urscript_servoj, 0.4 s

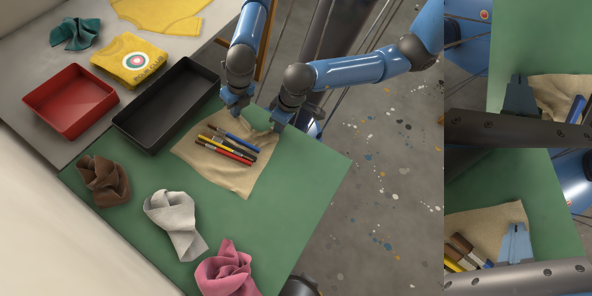R joints -24 -12 107 0 -95 -47, 336 -102 817, 0 -1 -100, -95 33 0, 2. L joints -38 -12 107 0 -94 -52, 301 44 815, 0 -1 -100, 100 1 0, 2. Torso joints 748. Base. Camera 763 158 1503, -38 -28 -88, -60 80 1
servoj([-0.4203, -0.2085, 1.8680, -0.0065, -1.6614, -0.8194]) # right
rq_move(250) # right
servoj([-0.6567, -0.2128, 1.8653, 0.0028, -1.6473, -0.9064]) # left
rq_move(250) # left
set_torso([0.748])
set_base([0.000, 0.000, 0.0000])

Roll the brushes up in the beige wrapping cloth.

servoj([-0.4202, -0.2175, 1.8855, -0.0062, -1.6690, -0.8413]) # right
rq_move(243) # right
servoj([-0.6549, -0.2162, 1.8780, 0.0022, -1.6565, -0.9082]) # left
rq_move(247) # left
